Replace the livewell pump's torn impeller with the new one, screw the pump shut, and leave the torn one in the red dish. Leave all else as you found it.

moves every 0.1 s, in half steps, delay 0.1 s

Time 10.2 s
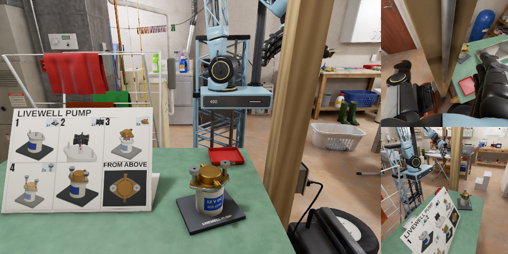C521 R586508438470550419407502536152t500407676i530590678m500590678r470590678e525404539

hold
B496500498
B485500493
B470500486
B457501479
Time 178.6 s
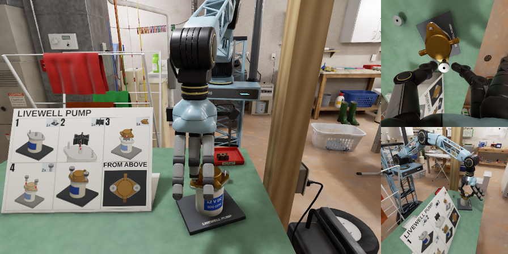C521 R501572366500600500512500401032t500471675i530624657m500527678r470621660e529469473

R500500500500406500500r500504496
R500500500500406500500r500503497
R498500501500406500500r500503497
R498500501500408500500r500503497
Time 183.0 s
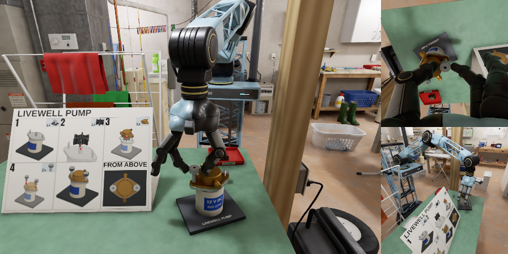C521 R501572366500600500401500515029t500473675i530595676m500525677r470595676e542473470

R498498501500422500500
R498500501500408500500
R500500500500406500500i500507497r500507497e484494504
R501500502500406500500t500499500i500518490m500501500r500517491
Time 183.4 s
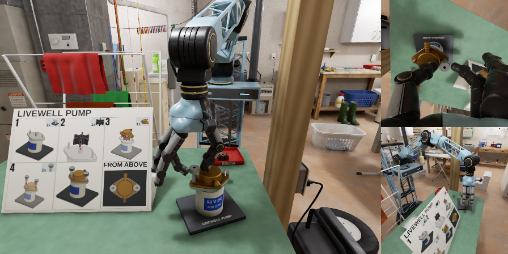C521 R501572365500600500410500456030t500472675i530596675m500526677r470597676e538472471

R501500502500406500500i500520488r500517490
R498500501500406500500i500518488m500501501r500514491
R498500501500406500500i500513491r500511492
R500500500498406501500i500509493r500510492
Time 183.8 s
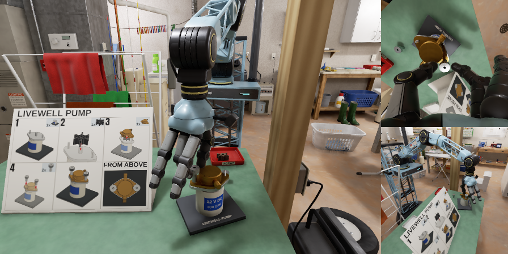C521 R501572366500600500457500410032t500472675i530619661m500527678r470617664e533470472

R500498500498406501500
R498498501500406500500r500505495
R500500500500406500500i500501499r500503497
R498500501500408500500i500501499r500503497
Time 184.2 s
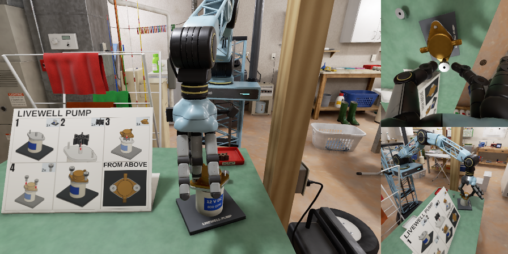C521 R501572366500600500515500401032t500472675i530624658m500527678r470622660e530469473

R501498502500406500500r500505496
R498498501500406500500
R500500500500406500500r500503497
R500500500500408500500
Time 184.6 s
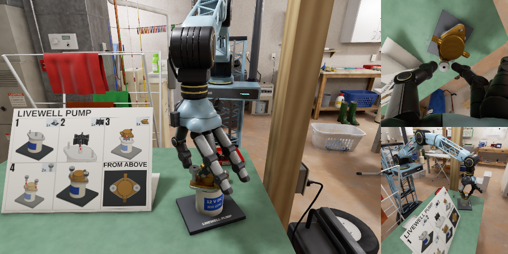C521 R501572366500600500579500439032t500472675i530625657m500527678r470625657e523469475

R500500500500406500500
R498500501500406500500
R500500500500406500500e484502504
R500500500498408501500t500501501m500497500
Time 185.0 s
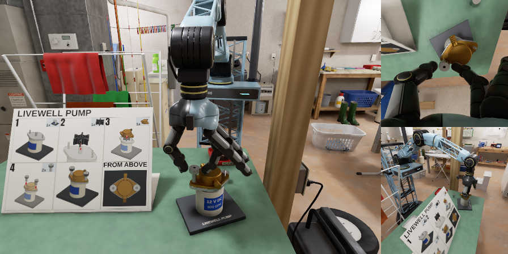C521 R501572366500600500600500493032t500472675i530625657m500527678r470625656e519469475

R502500499498406501500t500504501m500494500
R500500500500414500500t500504500
R498500501500442500500t500505500m500496500
R500500500500480500500t500504499i500499501m500495498r500498502
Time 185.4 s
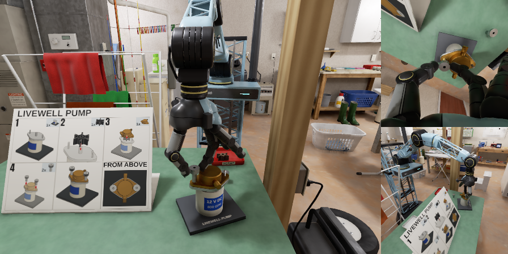C521 R501572366500600500583500556024t500475676i530625657m500522679r470625656e515470476

R500498500500532500500t500506498i500494505m500490496r500493506
R500500500500572500500t500508497i500493506m500486495r500493506
R500498500500592500500t500508497i500492506r500492506
R500498500500596500500t500508497i500492506r500492506
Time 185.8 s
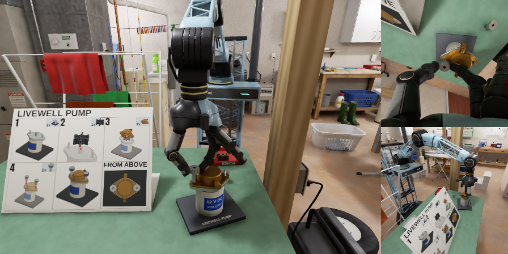C521 R501572366500600500598500520021t500476676i530618663m500520678r470618663e517469476

R500498500500594500500i500492506r500492506
R500498500500594500500i500492505r500492505
R500498500500594500500i500492505r500492505
R500498500500594500500i500492505r500492505
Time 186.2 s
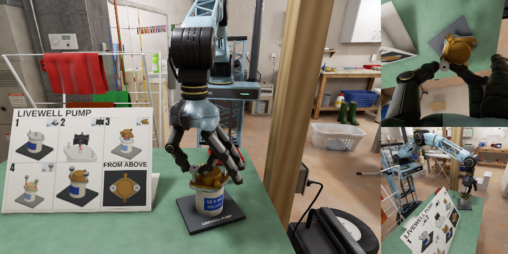C521 R501572366500600500592500461021t500476675i530609669m500520678r470609669e521469475

R501498502500594500500i500492505r500492505
R501498502500594500500i500492504r500492505
R500498500500594500500
R500498500499594498500i500496502r500497501
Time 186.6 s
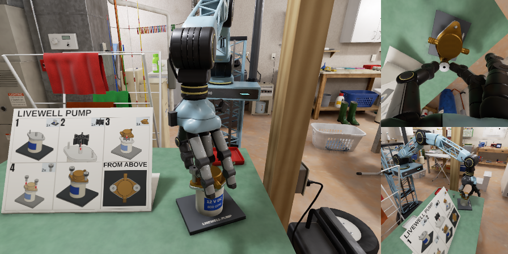C521 R501572366500600500548500412021t500476675i530599674m500520678r470600675e526469474

R501498502499594498500i500496502
R501498502502594499500e530506492
R503498501502594499500r500497501
R502498499500594500500
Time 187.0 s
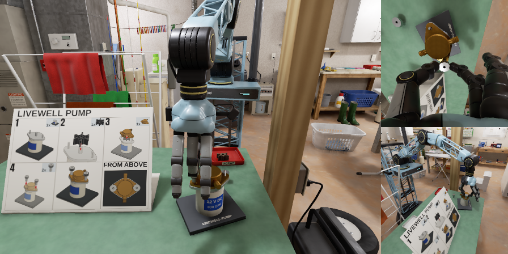C521 R501572366500600500474500403021t500476675i530595676m500520678r470597675e532470472

R503498501500594500500
R503498501500594500500
R502498499500594500500
R503498501500594500500
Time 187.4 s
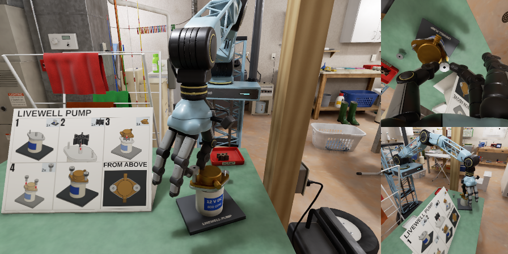C521 R501572366500600500425500434021t500476675i530595677m500521678r470595676e536471472

R503498501500594500500
R503498501499594498500
R502498499499588498500t500506499m500490497
R502498499502562499500t500502500m500496499
